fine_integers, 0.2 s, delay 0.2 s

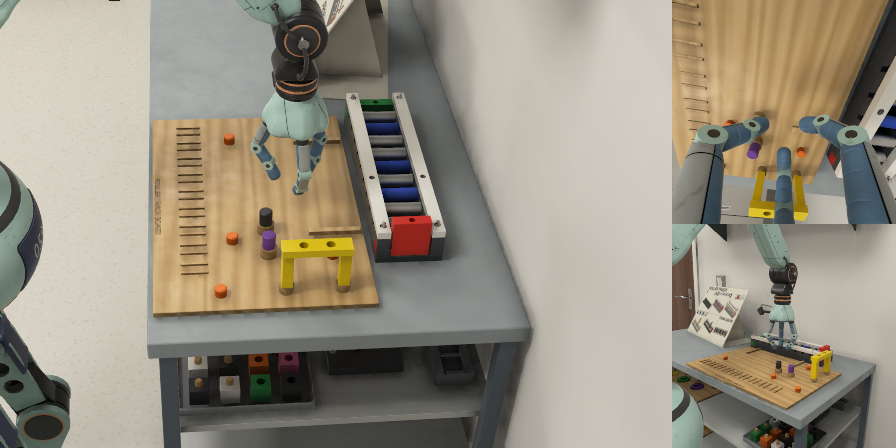R 487 29 955, 1 1 -100, 94 -33 1, 39, tips 0 -28 146, 24 14 146, -24 14 146. Base. Camera 340 -1303 1951, 13 77 -63, 99 -11 6
48725,2883,95534,-25580,-18216,-163,3928,0,-2762,14616,2382,1437,14618,-2376,1380,14637,0,0,0

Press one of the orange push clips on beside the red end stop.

41857,-6387,94245,-27636,-14968,-415,3990,0,-2766,14612,2363,1467,14632,-2364,1462,14653,-9,-12,0
